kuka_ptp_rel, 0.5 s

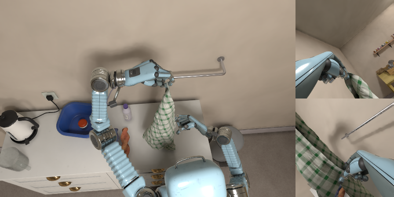R joints 18 28 1 132 76 -66 57, 412 -8 1150, -36 89 -29, 93 38 -1, 14, tips 17 62 127, 16 114 127, 7 69 82, -9 63 72, -21 61 63. L joints 93 52 -5 73 127 -80 -17, 413 63 1571, 2 -64 -77, -2 77 -64, 0, tips 17 -79 126, 18 -94 128, 6 -71 80, -9 -65 57, -22 -62 51. Torso joints 444. Camera -44 156 2232, 52 -2 -86, -7 -100 -2

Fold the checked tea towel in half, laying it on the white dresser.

R: PTP_REL {A1 -0.29, A2 -0.04, A3 -0.04, A4 0.05, A5 0.01, A6 0.10, A7 -0.24}
R: GRIP(0.6)
R: SET_thumb({thumb_x -0.2, thumb_y 4.9, thumb_z 1.2})
R: SET_index({index_x 0.0, index_y -6.0, index_z 0.1})
